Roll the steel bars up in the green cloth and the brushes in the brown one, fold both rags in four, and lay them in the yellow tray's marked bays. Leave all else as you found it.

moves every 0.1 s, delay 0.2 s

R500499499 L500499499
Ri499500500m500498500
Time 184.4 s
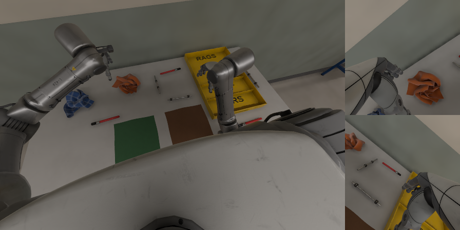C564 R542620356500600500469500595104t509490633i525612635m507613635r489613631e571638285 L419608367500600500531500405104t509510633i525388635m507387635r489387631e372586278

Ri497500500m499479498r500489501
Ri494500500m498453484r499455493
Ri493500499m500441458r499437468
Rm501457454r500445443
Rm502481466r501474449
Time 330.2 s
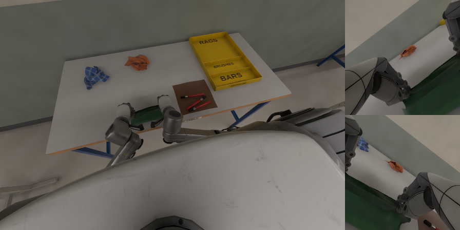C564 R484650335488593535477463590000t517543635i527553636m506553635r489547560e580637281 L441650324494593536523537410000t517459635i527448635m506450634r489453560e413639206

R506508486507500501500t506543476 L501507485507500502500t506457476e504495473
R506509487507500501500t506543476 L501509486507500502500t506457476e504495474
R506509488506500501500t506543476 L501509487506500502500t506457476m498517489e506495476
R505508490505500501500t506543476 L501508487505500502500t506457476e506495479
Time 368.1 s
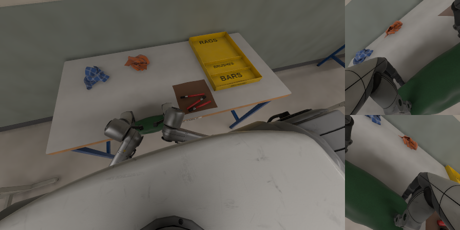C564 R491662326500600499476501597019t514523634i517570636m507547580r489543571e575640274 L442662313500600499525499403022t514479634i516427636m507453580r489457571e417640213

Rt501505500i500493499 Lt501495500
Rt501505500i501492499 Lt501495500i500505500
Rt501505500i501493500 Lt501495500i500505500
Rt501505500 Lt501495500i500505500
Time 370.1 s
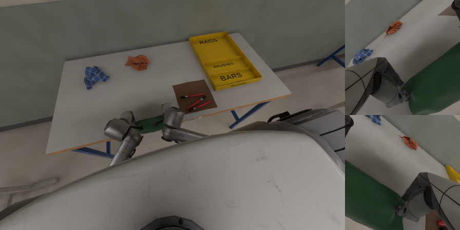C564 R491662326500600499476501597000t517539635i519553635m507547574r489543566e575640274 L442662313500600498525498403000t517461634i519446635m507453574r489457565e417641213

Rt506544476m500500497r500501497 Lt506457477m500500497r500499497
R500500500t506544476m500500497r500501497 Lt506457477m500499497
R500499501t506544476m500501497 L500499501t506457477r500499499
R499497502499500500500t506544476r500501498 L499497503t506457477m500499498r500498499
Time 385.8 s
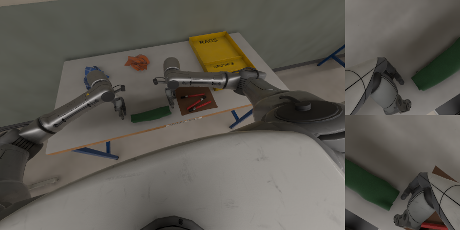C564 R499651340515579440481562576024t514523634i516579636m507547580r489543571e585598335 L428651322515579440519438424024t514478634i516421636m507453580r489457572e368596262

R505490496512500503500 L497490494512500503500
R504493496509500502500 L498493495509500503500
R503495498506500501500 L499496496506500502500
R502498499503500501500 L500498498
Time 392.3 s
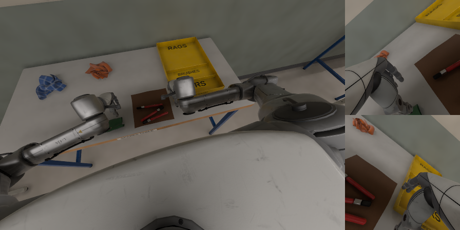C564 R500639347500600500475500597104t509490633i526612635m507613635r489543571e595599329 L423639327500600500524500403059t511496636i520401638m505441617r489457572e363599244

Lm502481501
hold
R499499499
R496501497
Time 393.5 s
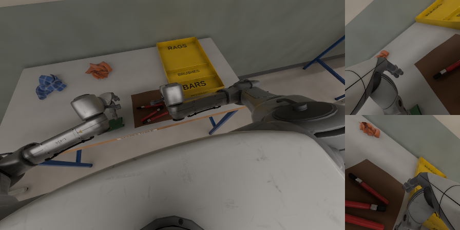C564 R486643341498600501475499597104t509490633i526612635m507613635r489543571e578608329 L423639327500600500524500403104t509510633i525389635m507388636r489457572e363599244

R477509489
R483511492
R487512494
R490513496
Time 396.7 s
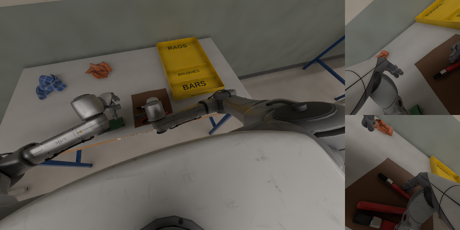C564 R469662335498600500476499597104t509490633i526612635m507613635r489543571e563618324 L423639327500600500524500403104t509510633i525389635m507388636r489457572e363599244

Rt501505501i500494501m500496500
R501499499t501509501i500490501m500493500
Rt502510500i500490500m500490500
Rm500489500
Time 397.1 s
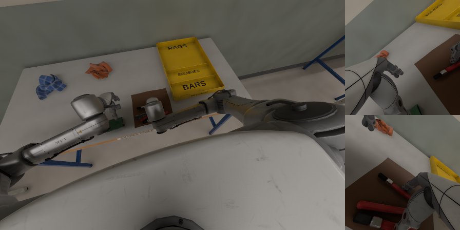C564 R469662335498600500476499597097t509494634i526606637m507609635r489543571e563618324 L423639327500600500524500403104t509510633i525389635m507388636r489457572e363599244

Ri500495499m500489500
Rt500502499i500493500m500489500
Rt501505500i500490500m500489500
Rt501509500i500490500m500489500
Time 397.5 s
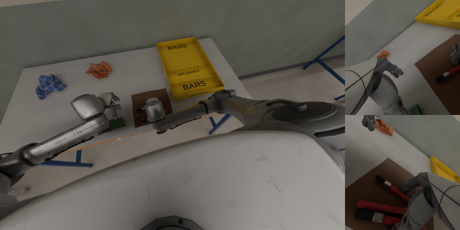C564 R469662334498600500476499597078t511502634i525597636m507596635r489543571e563618324 L423639327500600500524500403104t509510633i525389635m507388636r489457572e363599244

Rt502511500i500489500m500489500
Rt502511500i500489500m500495500
Rt502511500i500495500m500495500
Rt501504500i500499500m500499500
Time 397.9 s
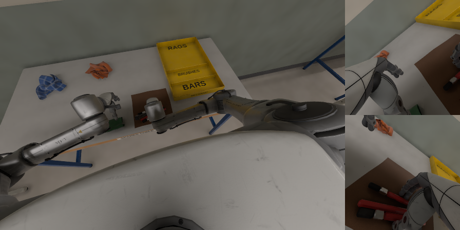C564 R469662334498600500476499597054t512513634i526584636m507583635r489543571e563618324 L423639327500600500524500403104t509510633i525389635m507388636r489457572e363599244

Rt500503499i500497499m500495499r500500499
Rt500506499i500493499m500494499r500500497
Rt500509499i499492499m500493499
Rt500499500i500501500m500501500r500500501
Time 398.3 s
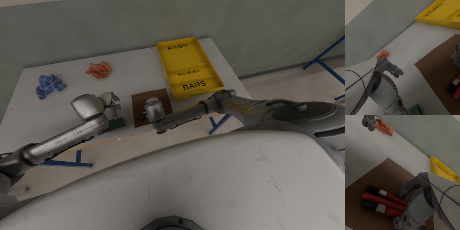C564 R469662334498600500476499597043t513519633i526579635m507579635r489543570e563618324 L423639327500600500524500403104t509510633i525389635m507388636r489457572e363599244

Rt500502500i500502500m500499500
Rt500501501i501505501m500502501
Ri500502501
Rm500501500
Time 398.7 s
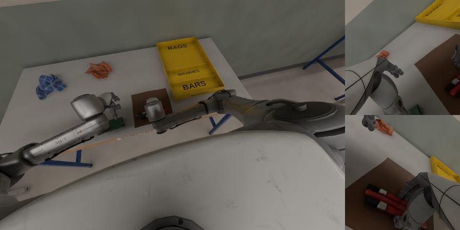C564 R469662334498600500475499597042t514521634i525579635m507579635r489543571e563618324 L423639327500600500524500403104t509510633i525389635m507388636r489457572e363599244

R500499499
hold
hold
hold
hold
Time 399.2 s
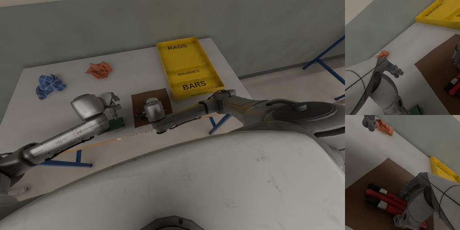C564 R469662334498600500476499597042t514522634i525580636m507580635r489543571e563618324 L423639327500600500524500403104t509510633i525389635m507388636r489457572e363599244

hold
hold
R500499499t500501499
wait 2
R501499499
hold
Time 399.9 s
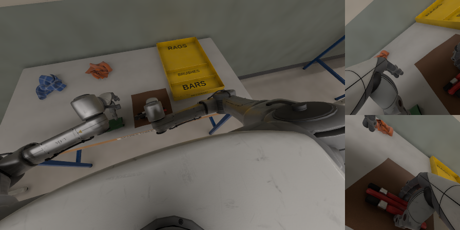C564 R468662334498600500476499597042t514522634i525580636m507580635r489543571e563618324 L423639327500600500524500403104t509510633i525389635m507388636r489457572e363599244

hold
R500499499
Rt500500501
hold
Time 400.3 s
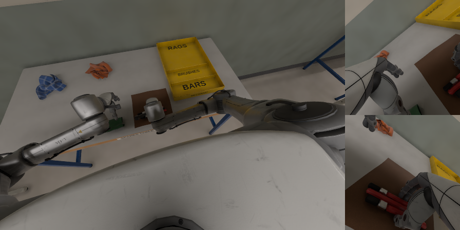C564 R468662334498600500475499597042t514522634i525580636m507580635r489543571e563618324 L423639327500600500524500403104t509510633i525389635m507388636r489457572e363599244

R501499499
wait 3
R500500499
hold
hold
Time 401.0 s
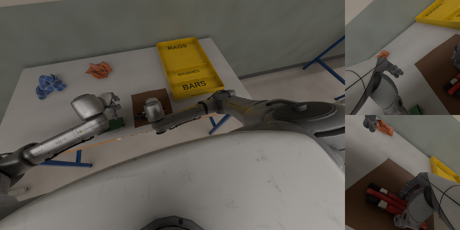C564 R468662334498600500476499597042t514522635i525580636m507580635r489543571e563618324 L423639327500600500524500403104t509510633i525389635m507388636r489457572e363599244

R501499499
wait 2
R501499499500501500500
R501499499500502500500
R501499499500503500500
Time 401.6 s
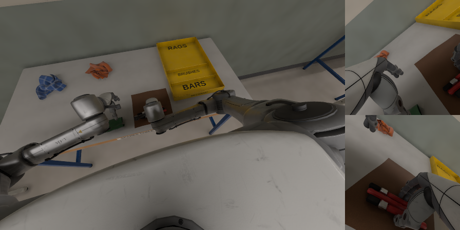C564 R468662334498600500476499597042t514522635i525580636m507580635r489543571e562618324 L423639327500600500524500403104t509510633i525389635m507388636r489457572e363599244

R502499499500504500500
R502500500500505500500
R502500500500505500500e497501500
R502499500500504500500
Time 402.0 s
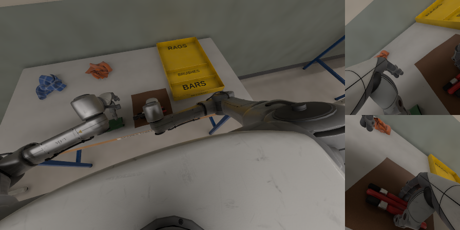C564 R468662334498600500481499598042t514522635i525580636m507580635r489543571e561619322 L423639327500600500524500403104t509510633i525389635m507388636r489457572e363599244

R502499500500503500500t500500499
hold
hold
hold
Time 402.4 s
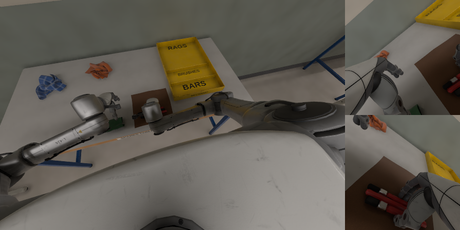C564 R469662334498600500486500599043t514521634i525580636m507580635r489543571e560620322 L423639327500600500524500403104t509510633i525389635m507388636r489457572e363599244

Rt500498500i500502499m500502500
Rt499496500i500505499m500504500
Ri500504500m500504500
hold
hold
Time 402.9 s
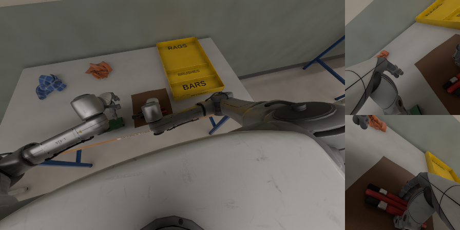C564 R469662334498600500486500599049t513518634i525584635m507584635r489543571e560620322 L423639327500600500524500403104t509510633i525389635m507388636r489457572e363599244

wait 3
R501496499 L502499499t501494501i500501500m500503500
R501493499 Lt501491501i500505500m500506500
R501488499 L503499498t502489501i500508500m500509500
R501486500 L504499498t502489500i501505499m500511500
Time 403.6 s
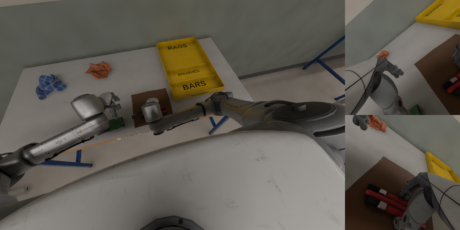C564 R469660334498600500486500599051t513518634i525584636m507584635r489543571e560619322 L423639327500600500524500403096t510505634i525394637m507391636r489457572e363599244

R502484499 L506500497t502490500i501503498m500511500
R505486499 L508500497t502491500i501504499m500511500
R510488498500499500500 L511502496t502491500i500507500m500511500
R514491497500498500500 L515504495t502490500i500510500m500511500
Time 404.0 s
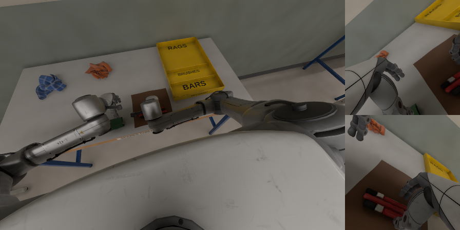C564 R470654334498600500486499599051t513518634i525584636m507584635r489543571e560619323 L425639326500600500524500403074t512492634i526400636m507404636r489457572e364600244

R518494496501498500500e518494503 L520506493501500499500t502491500i500511500m500511500
R520497496501497501500e521494502 L522507493t502491500i500510500m500511500
R521498496500497501500e523495501 L522507493t501491500i500510500m500511500
R521498496500497500500e523496499 L522507493500500499500t501491500i500510499m500511499
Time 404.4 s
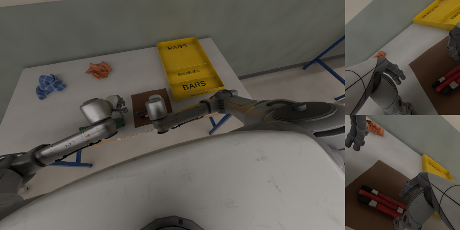C564 R476652333497600501482498598051t513518634i525584636m507584635r489543571e567617324 L432642324501600501524501403049t513481634i526413636m507418636r489457572e368605245

R521497497500498500500e523494499 L522507493t501491500i500511499m500511499
R521497496500498500500 L521508492501500499500t502491500i500511500m500506500
R520498495500497500500 L521507492t502491500i500511500m500505500
R519498496500497501500 L520507493t501497500i500509500m500504500
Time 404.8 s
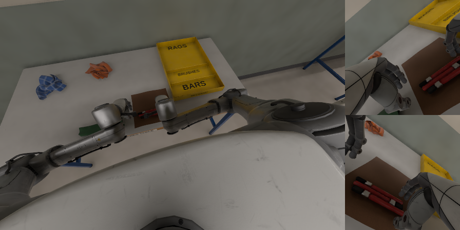C564 R484651331497600501479498598051t513518634i525584636m507584635r489543571e577615323 L441645321502600502524501403026t515470634i526426635m507431635r489457572e374612247

R516499496 L517508493500500499500t500497500i500504500m500504500
R512501495500499500500 L513509493m500502500
R507503494 L508509494t501489497i499504499m499505498r500499498
R504505495 L504509494t500498500i500502500m500501500r500499500e501503497
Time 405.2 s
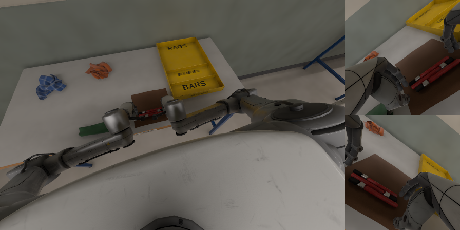C564 R491651330496600501476498597051t513518634i525584636m507584635r489543571e584613322 L448649319503600502524501403015t516465634i526434635m507435635r489457572e379617247

R502506495 L502510494t500495499i499503499m500503499r500500499e500501496
R502505495 L501509495t500491497i499505498m500504498r500500497e500502495
R501503496 L501506496t500503501i500499501m500498501r500501500e500502495
R501502497 L501504497i501498501m500497501r500500501e500501497
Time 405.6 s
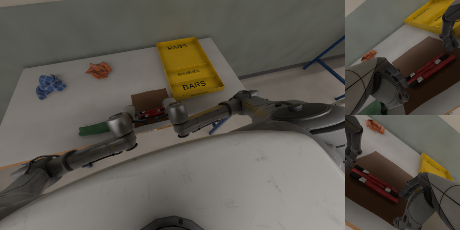C564 R492653328496600501476498597051t513518634i525584636m507584635r489543571e586614320 L449653317503600502524501403004t517458633i525438634m507439634r489456570e380618245

L501502498e500500499
hold
hold
hold
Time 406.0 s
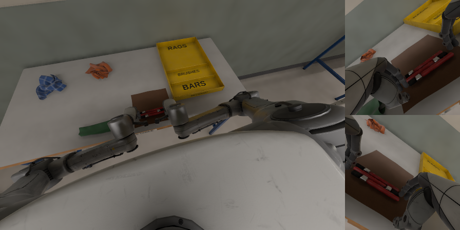C564 R492654327496600501476498597051t513518634i525584636m507584635r489543571e586615320 L449654316503600502524501403012t516464634i526436635m507436635r489457571e380618244

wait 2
R500500498
hold
R500499499
L500499499
hold
R500500499t500502500i500498500m500498500
Rt501506501i500494500m500495500
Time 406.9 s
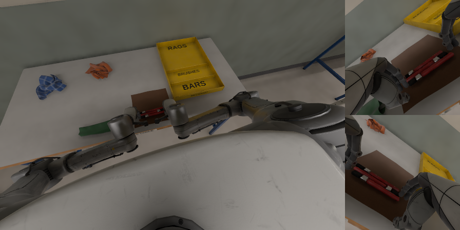C564 R492654327496600501476498597051t513518634i525584636m507584635r489543571e586615320 L449654316503600502524501403012t516464634i526436635m507436635r489457571e380618244

Rt501509501i500491500m500491500 L500500499
Rt502511500i500489500m500490500
Rt502511500i500489500m500489500
Rt502511500i500492500m500489500
Rt501503500i500494500m500495500
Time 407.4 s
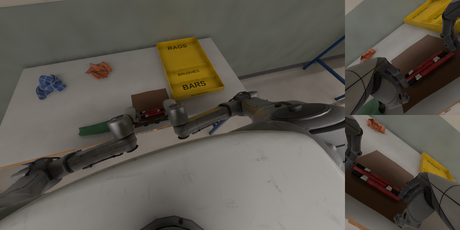C564 R492654327496600501476498597030t515528634i525574636m507575635r489543571e586615319 L449654316503600502524501403012t516464634i526436635m507436635r489457571e380618244

Rt501503500i500495500m500495500
Rt500503499i500497499m500498499
Rt501510497i499495498m499495498r500500498
R500500499t500501500i500499500m500499500r500500501
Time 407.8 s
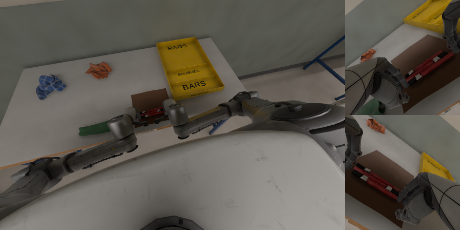C564 R492654327496600501476498597015t516534634i525566636m507566636r489543571e586615319 L449654316503600502524501403012t516464634i526436635m507436635r489457571e380618244

Rt500503499i500498500m500498500r500501500 L500500500
R500501499t500506498i500496499m500496499r500501498 L500501500
R500502499t500498500i500501500m500501500r500500501 L501502499
R501502499t499496502r500499501 L501502498
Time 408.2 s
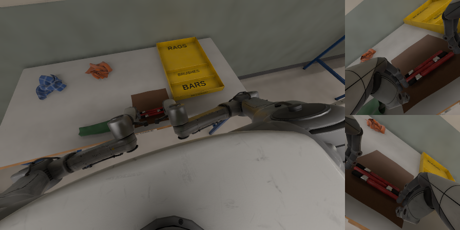C564 R492655327496600501476498597008t517539633i525563635m507563635r489544571e586615319 L449655316503600502524501403012t516464634i526436635m507436635r489457571e380618244

R501501499 L500501499
R501501499 L500501499
R500502499 L500502499
R500502499 L501502499
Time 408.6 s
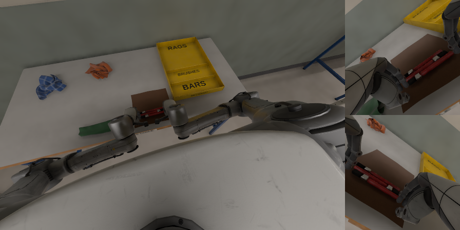C564 R492655327496600501476498597011t516537635i525564635m507564635r489543571e586615319 L449656316503600502524501403012t516464634i526436635m507436635r489457571e380618243

R500502499 L501502499
R500502500 L501502499
R501502500
R501501499 L500501499
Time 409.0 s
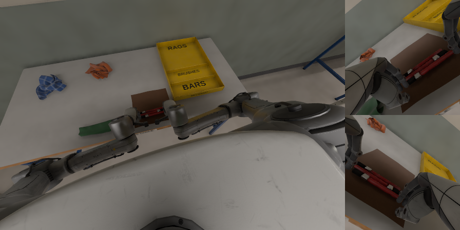C564 R492657327496600501476498597012t516536635i525564635m507565635r489543571e586616319 L449657316503600502524501403012t516464634i526436635m507436635r489457571e380619243

R500501499 L500502499
R500501499 L500502499
R500501499e500497503
Re500497503 L500500499
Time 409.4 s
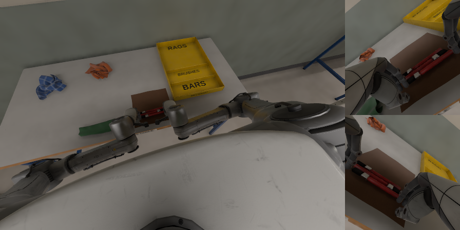C564 R492657327496600501476498597012t516537635i525564635m507565635r489543571e586616318 L449658316503600502524501403012t516464634i526436635m507436635r489457571e380619242

R500500499
hold
hold
R501501499 L500501499
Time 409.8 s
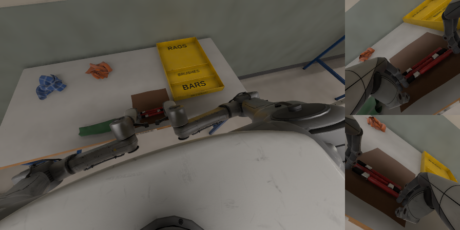C564 R492658327496600501476498597012t516537635i525564635m507565635r489543571e586615319 L449658316503600502524501403012t516464634i526436635m507436635r489457571e380619242

R501503499 L501503499
R501505499 L501505499
R500506499 L501506499
R500507498 L500507498501500500500
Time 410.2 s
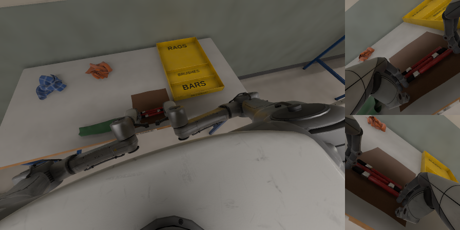C564 R492659327496600501476498597012t516537635i525564635m507565635r489543571e587616318 L449659316503600502524501403012t516464634i526436635m507436635r489457571e381619242

R500507498 L500507498
R501505497 L501505498
R501503497 L501503497
R502501496 L502502495
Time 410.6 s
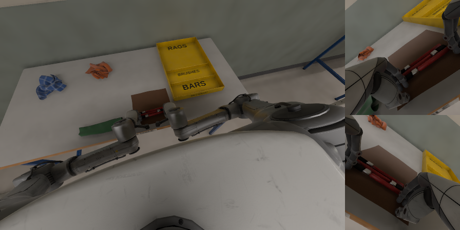C564 R492662327496600501476498597011t516537635i525564635m507565635r489543571e587617317 L449662316503600503525502403012t516464634i526436635m507436635r489457571e381620240

R502501494t500498500 L502502494e499500500
R502501493 L502502492
R502501491t499496500 L502501491
R502501490 L502501490t499505501
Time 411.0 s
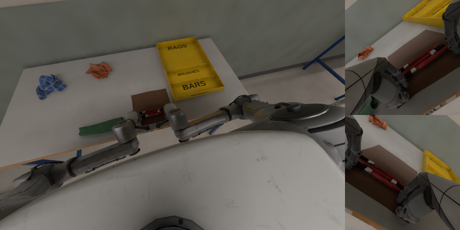C564 R493662325496600501476498597009t517539634i525564635m507565635r489543571e587617316 L450662314503600503524502403009t517461634i526436635m507435635r489457571e381620240

R502501490t499495501 L502501490
R502500491t499495501m500500501e501500499 L502501491t499506501
R503500491t499496501e501500499 L502501491
R503501491t500503499i500498499m500498499r500500499 L502502491t499505501
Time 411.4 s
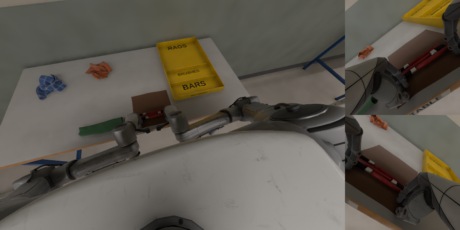C564 R493662322496600501476498597011t516538634i525564635m507564635r489543571e587618315 L451662311503600503525502403010t517462634i526436635m507436635r489457571e381621238

R502501491t501508498i500496499m500497498r500500497 L503502490
R502501491t500507498 L503501490
R502500491t500505499r500500497 L502501490t499505501
R502500491t499502500r500500497 L502501491t499505502
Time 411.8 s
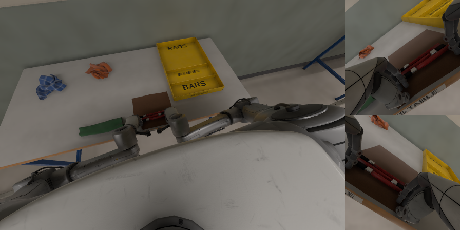C564 R494663318496600501476498597003t517543632i525561634m507562634r489543569e588619313 L452662308503600503524502403011t516463634i526436635m507436635r489457571e381622235

R502500491t499493502i500504501m500503502r500500503 L502501491t499505502
R503499491i500505501 L502502491
R503500492i500505502 L502501491
R502500493t499496501i500502501 L502501492t500498499
